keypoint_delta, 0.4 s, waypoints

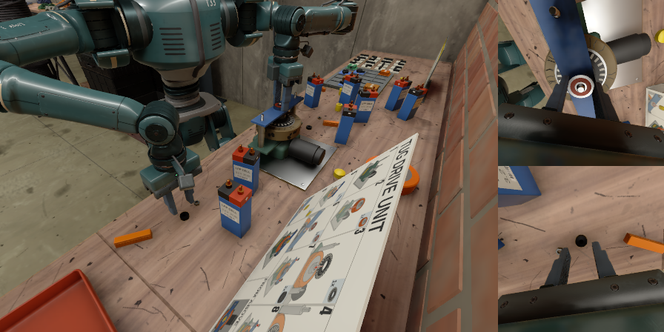R -152 405 352, 0 100 0, -67 0 -74, 35. L 98 290 641, 0 100 0, 40 0 -91, 38. Base. Camera 1315, 1 64 77, 100 -1 0

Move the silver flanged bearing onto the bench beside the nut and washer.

R500481500522500518479500484 L500493500485501534515501466
